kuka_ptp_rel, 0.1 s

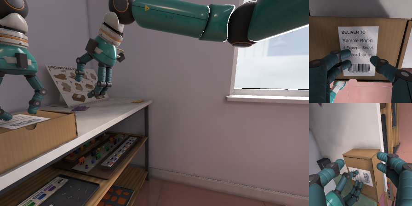R joints 105 59 -60 99 -101 65 30, 622 -54 938, 43 40 -81, -67 -45 -58, 62, tips 0 -40 145, 12 39 146, -12 39 146. L joints 140 42 -119 75 -58 68 2, 602 98 880, 4 6 -100, 68 -73 -1, 36, tips 0 27 146, 12 -26 147, -12 -25 147. Torso joints 375. Base. Camera 175 -44 954, 86 -47 -18, -48 -88 0

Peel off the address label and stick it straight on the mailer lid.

R: PTP_REL {A1 0.00, A2 0.02, A3 0.00, A4 0.05, A5 -0.01, A6 0.01, A7 0.03}
R: GRIP(62.6)
L: PTP_REL {A1 -0.43, A2 -0.08, A3 -0.13, A4 0.34, A5 -0.36, A6 -0.65, A7 0.35}
L: GRIP(36.1)
